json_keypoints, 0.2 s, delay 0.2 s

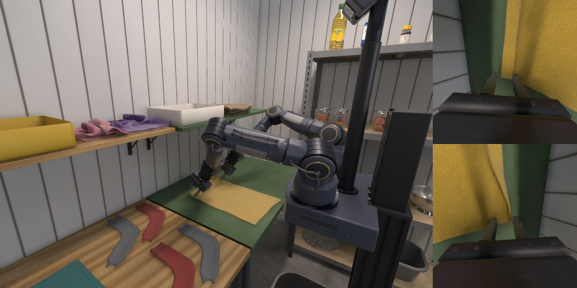R 654 -110 35, 57 0 -82, 82 0 57, 34. L 653 141 33, 58 0 -82, -82 0 -58, 34. Base. Camera -37 904 585, 56 -79 -27, -82 -58 1
{"right": {"points": [585.8, -110.0, 132.9, 632.4, -110.0, 19.1, 676.5, -109.8, 49.9]}, "left": {"points": [583.8, 141.6, 131.3, 630.9, 141.1, 17.7, 675.0, 141.2, 48.8]}, "base": [0.0, 0.0, 0.000]}

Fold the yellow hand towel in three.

{"right": {"points": [579.3, -107.5, 134.6, 621.5, -107.5, 17.8, 674.4, -107.4, 54.6]}, "left": {"points": [577.9, 139.6, 134.1, 620.3, 139.6, 17.2, 673.1, 139.8, 54.2]}, "base": [-0.1, 0.0, 0.000]}
